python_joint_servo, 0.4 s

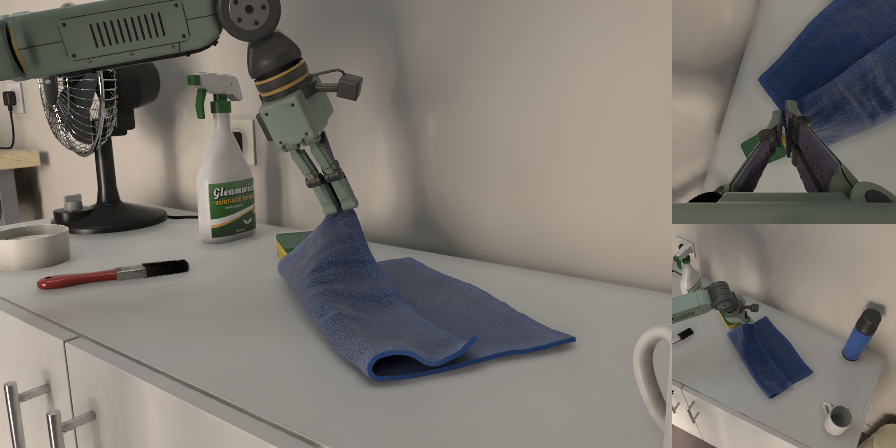R joints 39 101 86 57 93 75 24, 499 -710 108, 13 -42 -90, -82 46 -33, 2. Torso joints 580. Camera -233 -536 236, 95 -22 -21, -23 -97 -2
arm.servo_j([0.681, 1.763, 1.508, 1.000, 1.627, 1.310, 0.425])
arm.gripper.move(0.002)
torso.move(0.580)

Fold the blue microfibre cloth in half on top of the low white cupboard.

arm.servo_j([0.690, 1.759, 1.517, 0.993, 1.640, 1.301, 0.398])
arm.gripper.move(0.000)
